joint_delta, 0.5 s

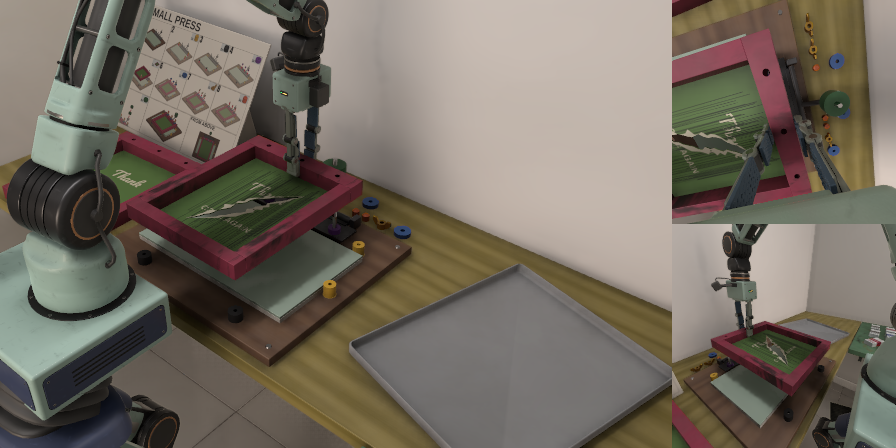R joints -7 26 -8 99 4 55 -92, 524 6 954, 0 0 -100, 100 -2 0, 35. Torso joints 324. Base. Camera -386 -767 1621, 66 50 -56, 62 -79 3

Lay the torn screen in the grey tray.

R503507500488501517498485 B499447500
